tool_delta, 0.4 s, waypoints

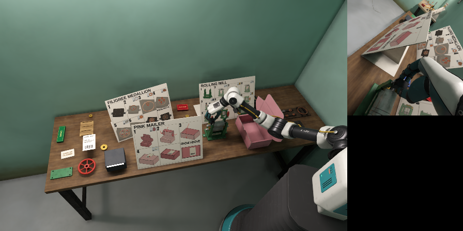R 285 1137 904, 0 100 0, -98 0 -22, 17, tips 15 29 124, 24 61 125, 6 61 125, -10 43 56, -22 42 51. Base. Camera 1319, 3 77 63, 100 -3 0

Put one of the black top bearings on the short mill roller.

R501500521500500500485t501515495i498492497m500491496r500500500l500500500 B500500500
